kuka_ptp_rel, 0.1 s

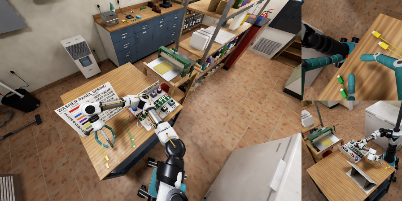R joints 92 47 -59 101 133 -109 95, 487 -128 137, -54 41 -74, 69 -28 -66, 44, tips 0 -28 199, 25 14 200, -25 14 199. Torso joints 196. Base. Head -71 56. Camera 182 -76 902, 18 -53 -83, -95 -32 0

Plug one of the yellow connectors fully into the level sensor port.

PTP_REL {A1 -0.68, A2 -1.80, A3 -1.20, A4 -1.67, A5 -1.34, A6 0.39, A7 -0.62}
GRIP(44.0)
